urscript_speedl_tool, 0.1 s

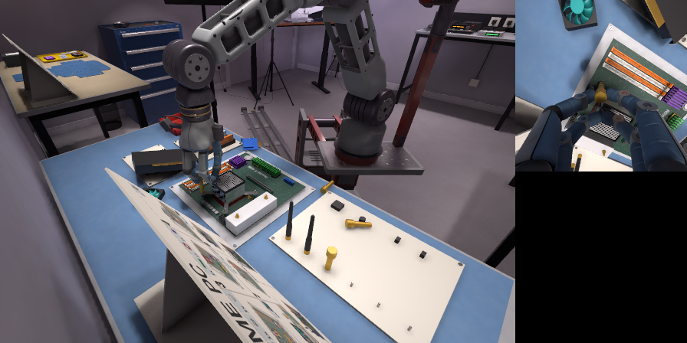R -125 362 485, 0 100 -1, 27 1 96, 11, tips 18 -14 147, 18 14 147, -18 5 143, -18 -6 143. Base. Camera 439, 0 59 81, 100 1 0

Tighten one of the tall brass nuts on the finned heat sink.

speedl(in_tool([0.000, -0.037, -0.001, -0.03, 0.02, 1.79]), a=5)
rq_move(255)
set_thumb([0.000, 0.000, 0.000])
set_index([0.000, 0.000, 0.000])
set_middle([0.000, 0.000, 0.000])
set_ring([0.000, 0.000, 0.000])
set_base([0.000, 0.000, 0.00])
